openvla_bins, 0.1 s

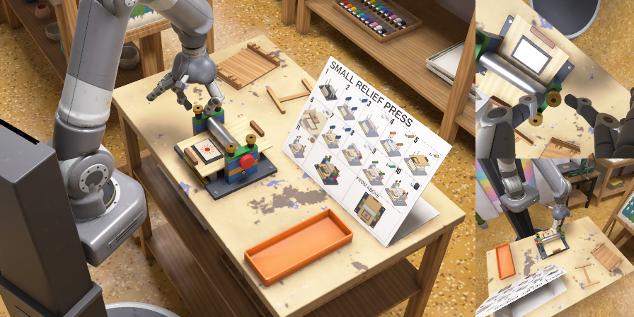R -108 -141 1768, 0 70 71, -91 -29 29, 35, tips 0 -30 175, 30 125 157, 0 28 178, -30 124 157. Base. Camera 1305, 0 -71 -71

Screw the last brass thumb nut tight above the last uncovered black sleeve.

128 128 128 128 100 100 46 128 128 128 128 128 128 128 128 128 128 128 128 128 128 128
